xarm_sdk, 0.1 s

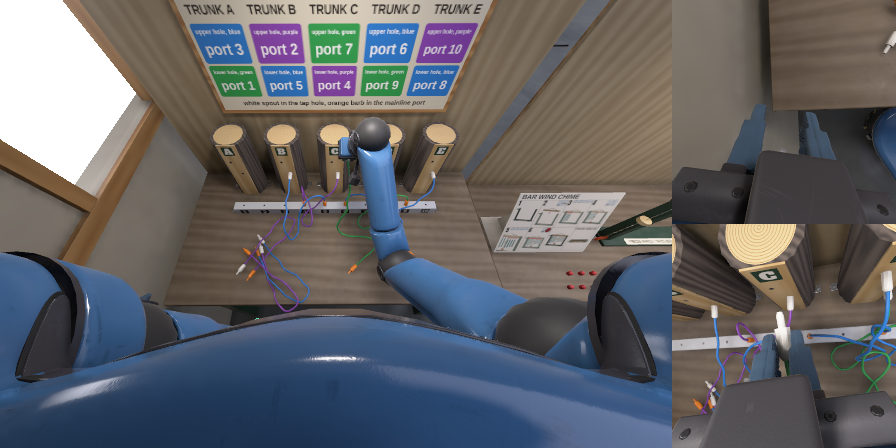R 616 -38 1214, 55 18 -82, 11 -98 -14, 15. L 207 548 1098, 50 22 -84, -19 -91 -35, 36. Base. Head 0 62. Camera 95 0 1738, 47 0 -88, 0 -100 0
right.set_servo_cartesian([615.8, -38.2, 1213.8, -170.4, -34.0, 1.0])
right.set_gripper_position(132)
left.set_servo_cartesian([207.1, 548.3, 1098.2, -157.1, -24.5, -21.9])
left.set_gripper_position(327)
base.move(0.0, 0.0, 0.0)
head.move(0.0, 62.0)

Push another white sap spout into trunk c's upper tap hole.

right.set_servo_cartesian([634.6, -26.7, 1177.7, -177.9, -30.3, 0.7])
right.set_gripper_position(0)
left.set_servo_cartesian([207.1, 548.1, 1098.2, -157.1, -24.5, -22.0])
base.move(0.1, 0.0, 0.0)
